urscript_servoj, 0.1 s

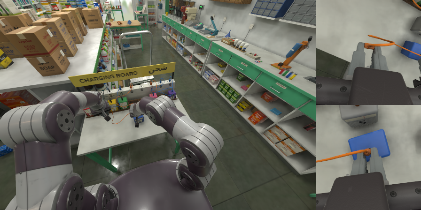R joints -26 14 62 62 -44 19 65, 541 -11 117, 51 0 -86, 0 -100 1, 11. L joints -3 4 39 86 -13 32 28, 514 189 234, 35 10 -93, 26 -96 0, 16. Torso joints 709. Base. Camera 18 -22 784, 64 -19 -74, -29 -96 0
servoj([-0.4540, 0.2468, 1.0902, 1.0781, -0.7756, 0.3298, 1.1432]) # right
rq_move(226) # right
servoj([-0.0588, 0.0639, 0.6732, 1.5087, -0.2241, 0.5545, 0.4946]) # left
rq_move(212) # left
set_torso([0.709])
set_base([0.000, 0.000, 0.0000])

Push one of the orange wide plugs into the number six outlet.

servoj([-0.4505, 0.2582, 1.1001, 1.0623, -0.7874, 0.3231, 1.1528]) # right
rq_move(255) # right
rq_move(255) # left
